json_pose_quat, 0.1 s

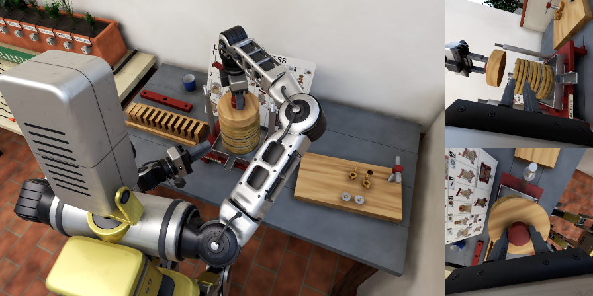R 499 -153 325, -1 0 -100, -92 -40 1, 42. L 384 -71 217, 71 -70 0, 0 0 -100, 18. Base. Camera -142 -334 999, 55 22 -81, 25 -96 -9
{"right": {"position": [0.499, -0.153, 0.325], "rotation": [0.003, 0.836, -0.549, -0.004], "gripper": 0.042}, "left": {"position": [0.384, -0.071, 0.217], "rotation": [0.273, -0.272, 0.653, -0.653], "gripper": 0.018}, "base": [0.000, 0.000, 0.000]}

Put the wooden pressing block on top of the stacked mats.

{"right": {"position": [0.518, -0.147, 0.320], "rotation": [0.000, 0.821, -0.571, -0.002], "gripper": 0.032}, "left": {"position": [0.383, -0.071, 0.217], "rotation": [0.273, -0.271, 0.653, -0.653]}}
